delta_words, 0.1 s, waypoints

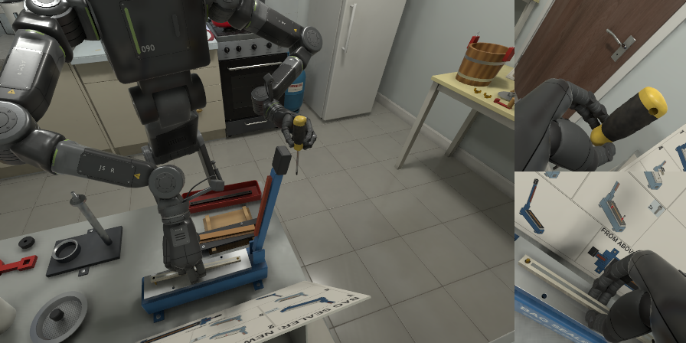R -149 577 295, 0 100 -1, 31 -1 -95, 12, tips 16 33 124, 24 60 126, 7 60 125, -10 42 56, -22 41 51. L 109 422 576, -4 20 -98, -100 0 4, 20, tips 14 -29 124, 24 -63 125, 6 -65 125, -10 -43 56, -22 -42 51. Base. Camera 659, -1 68 74, 100 1 0

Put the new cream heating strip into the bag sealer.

R up 10 away 1 cw 1 open 11t500494500i500506500m500507500r500499502l500499502 L right 0 tipaway 0 close 14t502483495i499507498m500507498r500500500l501500500 B501500500
